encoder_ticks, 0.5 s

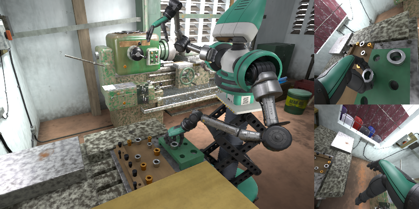R joints 108 47 -49 103 77 -115 47, 455 -203 587, 0 0 -100, 100 0 0, 96, tips 15 -12 123, 21 106 124, 4 106 125, -13 107 122, -28 104 102. L joints 3 46 -26 124 27 -59 19, 405 160 74, 1 0 -100, -91 42 -1, 38, tips 15 -19 124, 24 -72 125, 7 -73 125, -10 -42 56, -22 -42 51. Torso joints 256. Base. Camera 581 959 683, -9 -90 -42, -99 10 -1
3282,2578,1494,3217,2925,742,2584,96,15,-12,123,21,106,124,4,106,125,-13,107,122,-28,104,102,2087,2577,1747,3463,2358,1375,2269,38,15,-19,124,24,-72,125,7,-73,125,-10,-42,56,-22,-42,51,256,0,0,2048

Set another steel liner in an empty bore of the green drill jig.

3283,2578,1494,3217,2925,741,2584,96,15,-12,123,21,106,124,4,106,125,-13,107,122,-28,104,102,2090,2578,1748,3468,2362,1366,2270,41,15,-17,124,24,-74,126,7,-75,125,-11,-43,56,-21,-42,51,256,0,0,2048
